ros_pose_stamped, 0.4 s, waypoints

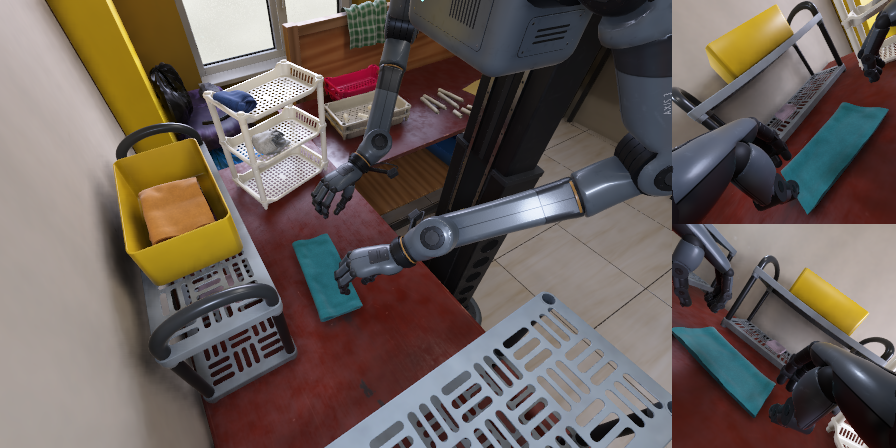R 328 -67 86, 40 17 -90, 86 25 43, 28, tips 17 25 124, 26 69 125, 6 69 125, -15 69 121. L 345 165 97, 23 -8 -97, -94 25 -24, 29, tips 17 -24 123, 26 -69 125, 6 -70 125, -15 -69 121. Base. Camera 500 534 743, -19 -63 -75, -94 33 -3
right_pose: {position: {x: 0.3279, y: -0.0665, z: 0.0865}, orientation: {x: 0.579, y: 0.784, z: 0.193, w: 0.114}}
right_gripper: {position: 0.0282}
right_thumb: {thumb_x: 0.0168, thumb_y: 0.0245, thumb_z: 0.1235}
right_index: {index_x: 0.0255, index_y: 0.0692, index_z: 0.1245}
right_middle: {middle_x: 0.0056, middle_y: 0.0692, middle_z: 0.1247}
right_ring: {ring_x: -0.0146, ring_y: 0.0689, ring_z: 0.1206}
left_pose: {position: {x: 0.3455, y: 0.1653, z: 0.0970}, orientation: {x: -0.604, y: 0.788, z: -0.099, w: 0.067}}
left_gripper: {position: 0.0288}
left_thumb: {thumb_x: 0.0171, thumb_y: -0.0240, thumb_z: 0.1234}
left_index: {index_x: 0.0255, index_y: -0.0691, index_z: 0.1248}
left_middle: {middle_x: 0.0056, middle_y: -0.0696, middle_z: 0.1250}
left_ring: {ring_x: -0.0146, ring_y: -0.0694, ring_z: 0.1206}
base: {forward: 0.0000, left: 0.0000, turn_left: 0.000}

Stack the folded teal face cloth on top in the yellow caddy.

right_pose: {position: {x: 0.3266, y: -0.0943, z: 0.1152}, orientation: {x: 0.580, y: 0.799, z: 0.140, w: 0.075}}
right_thumb: {thumb_x: 0.0169, thumb_y: 0.0241, thumb_z: 0.1236}
right_index: {index_x: 0.0260, index_y: 0.0691, index_z: 0.1246}
right_middle: {middle_x: 0.0056, middle_y: 0.0693, middle_z: 0.1245}
right_ring: {ring_x: -0.0149, ring_y: 0.0685, ring_z: 0.1205}
left_pose: {position: {x: 0.3523, y: 0.1382, z: 0.1312}, orientation: {x: -0.618, y: 0.783, z: 0.073, w: -0.005}}
left_gripper: {position: 0.0292}
left_thumb: {thumb_x: 0.0170, thumb_y: -0.0241, thumb_z: 0.1234}
left_index: {index_x: 0.0257, index_y: -0.0694, index_z: 0.1247}
left_middle: {middle_x: 0.0056, middle_y: -0.0696, middle_z: 0.1245}
base: {forward: -0.0001, left: 0.0000, turn_left: 0.000}
